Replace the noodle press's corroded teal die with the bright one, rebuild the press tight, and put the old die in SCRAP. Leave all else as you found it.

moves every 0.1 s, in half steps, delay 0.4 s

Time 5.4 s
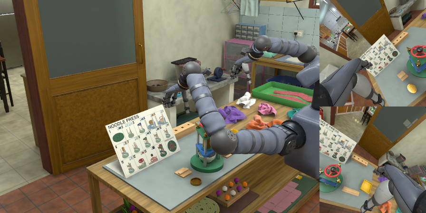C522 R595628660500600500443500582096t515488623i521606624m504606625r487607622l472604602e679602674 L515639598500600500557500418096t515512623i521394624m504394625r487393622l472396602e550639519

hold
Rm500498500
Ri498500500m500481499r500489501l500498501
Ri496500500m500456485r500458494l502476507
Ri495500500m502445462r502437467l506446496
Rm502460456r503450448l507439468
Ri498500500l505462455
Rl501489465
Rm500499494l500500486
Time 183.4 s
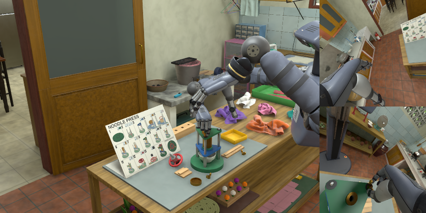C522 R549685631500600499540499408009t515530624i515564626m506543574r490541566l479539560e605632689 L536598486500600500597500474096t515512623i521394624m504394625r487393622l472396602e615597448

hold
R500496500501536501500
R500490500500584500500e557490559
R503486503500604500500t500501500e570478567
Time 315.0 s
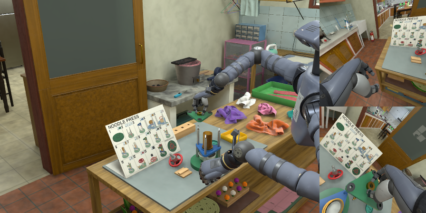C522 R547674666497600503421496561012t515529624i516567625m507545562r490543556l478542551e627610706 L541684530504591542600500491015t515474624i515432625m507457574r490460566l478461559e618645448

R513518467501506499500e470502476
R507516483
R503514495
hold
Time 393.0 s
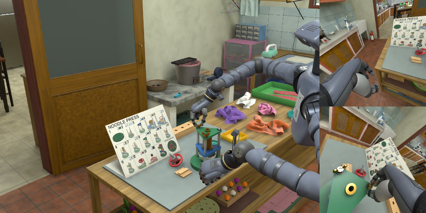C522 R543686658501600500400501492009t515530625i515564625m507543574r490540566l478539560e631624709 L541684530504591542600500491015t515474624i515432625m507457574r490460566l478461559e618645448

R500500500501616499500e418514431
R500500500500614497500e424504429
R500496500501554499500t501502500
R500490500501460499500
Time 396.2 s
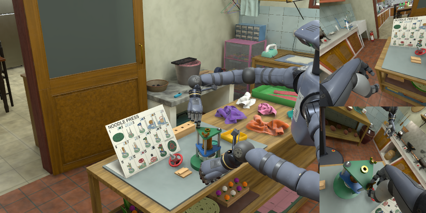C522 R543686658501600501483501401009t514530624i515565626m507543574r490540566l478539560e619636701 L541684531504591542600500491015t515474624i515432625m507457574r490460566l478461559e618645448

R500500500499576501500t503501500i500498499e514512504
R500500500500570500500t503502500i499498499e504532496
R500500500500562500500t504502500
R499500501500542500500
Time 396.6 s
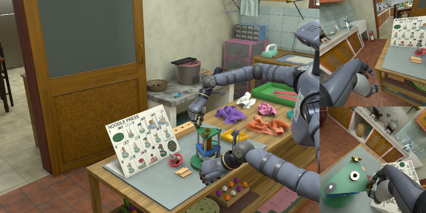C522 R543686658500600501424501436010t514529624i516564626m507543574r490540566l478539560e631632708 L541684530504591542600500491015t515474624i515432625m507457574r490460566l478461559e618645448

R499498501500518500500t505503500i499498500
Rt506503500
Ri499498500
Rt507503500i499499500
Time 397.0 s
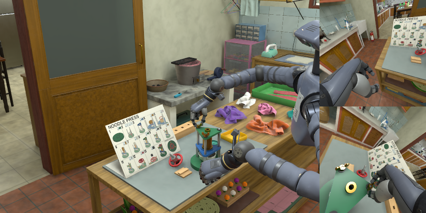C522 R543686658500600500402500482010t512529624i515564625m507543574r490540566l478539560e633636708 L541684530504591542600500491015t515474624i515432625m507457574r490460566l478461559e618645448

R501500501500478500500t508499500i499503500
R501500501500444500500i499504499e508486506
R501496501500430500500t507498499i499504499
R500482500499454501500t504498499
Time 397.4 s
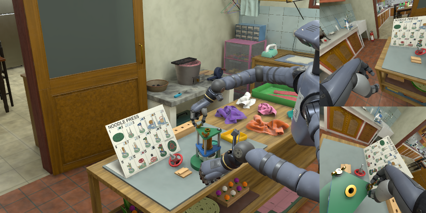C522 R543686658500600500401500490010t512529625i515564626m507543574r490540566l478539560e632637708 L541684530504591542600500491015t515474624i515432625m507457574r490460566l478461559e618645448

R503468500t498498500i500501500
R527464506500498500500t495499500
R557466513
R587488522t497500500
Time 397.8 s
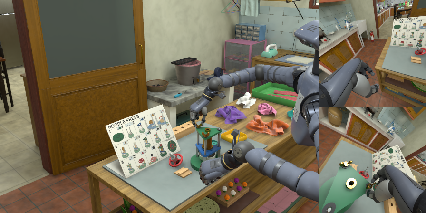C522 R543686658501600500410501457013t520528625i515567625m507543574r490540566l478539560e633634709 L541684530504591542600500491015t515474624i515432625m507457574r490460566l478461559e618645448

R606516523500502500500
R609536521
R607546518499502499500
R602556516
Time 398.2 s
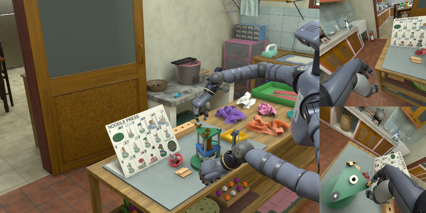C522 R549679659500600500413500451015t516526624i515568625m507543574r490540566l478539560e639632711 L541684530504591542600500491015t515474624i515432625m507457574r490460566l478461559e618645448

R600562516500502500500
R594568516500504500500
R590574514
R583580512
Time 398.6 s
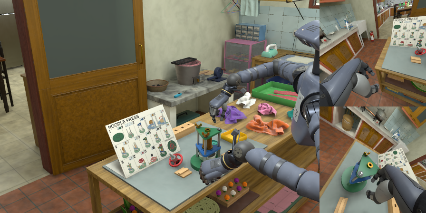C522 R572685664500600500412499452015t515526624i515568625m507543574r490540566l478539560e662629716 L541684530504591542600500491015t515474624i515432625m507457574r490460566l478461559e618645448

R573584510501502499500
R556584506
R540580502
R521568500
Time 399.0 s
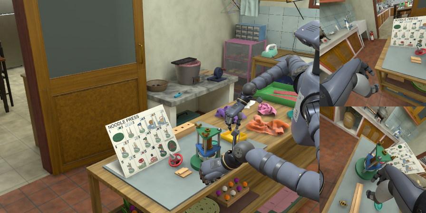C522 R594700667499600500411499454015t515526624i515568625m507543574r490540566l478539560e681624714 L541684530504591542600500491015t515474624i515432625m507457574r490460566l478461559e618645448

R507554499
R500538497500502500500
R497524497
R497512497500500500500
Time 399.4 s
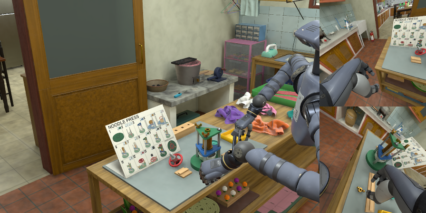C522 R607719669500600500411500455015t515526624i515568625m507543574r490540566l478539560e683624714 L541684530504591542600500491015t515474624i515432625m507457574r490460566l478461559e618645448

hold
hold
hold
hold
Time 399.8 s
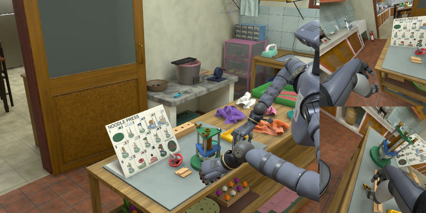C522 R608728668500600500411500455015t515526624i515568625m507543574r490540566l478539560e679628714 L541684530504591542600500491015t515474624i515432625m507457574r490460566l478461559e618645448

hold
R497512503
R496526504
R497532500
R497530500
R500522500
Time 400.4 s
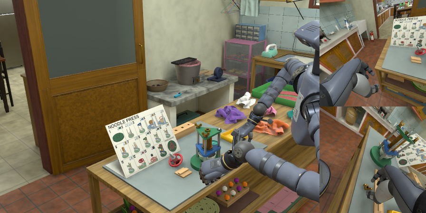C522 R607728668500600500411500455015t515526624i515568625m507543574r490540566l478539560e679629714 L541684530504591542600500491015t515474624i515432625m507457574r490460566l478461559e618645448

R501512501
hold
R500502500
hold
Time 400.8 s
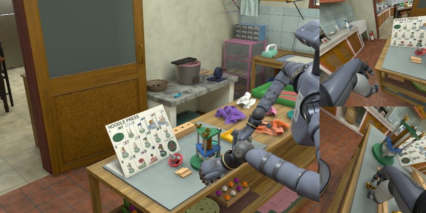C522 R607735669500600500411500455015t515526624i515568625m507543574r490540566l478539560e676633714 L541684530504591542600500491015t515474624i515432625m507457574r490460566l478461559e618645448

hold
Rt500504500i500497500
hold
Rt500505500i500496500
